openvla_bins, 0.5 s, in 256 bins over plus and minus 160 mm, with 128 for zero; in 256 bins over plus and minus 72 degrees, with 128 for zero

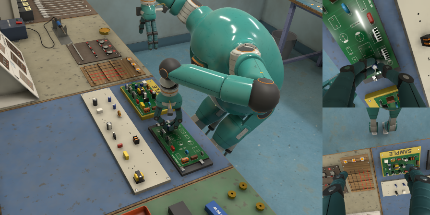R -59 -286 1385, -5 79 61, 37 59 -72, 126, tips 0 -75 146, 12 74 147, -12 74 147. L 25 64 1212, -1 79 61, -100 -2 0, 4, tips 0 10 145, 12 -10 147, -12 -10 146. Base. Camera 834, 5 -79 -61

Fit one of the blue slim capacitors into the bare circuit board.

128 128 128 128 128 128 255 128 128 128 128 128 128 128 128 128 128 131 130 128 128 128 1 128 128 128 128 128 128 128 128 128 128 128 128
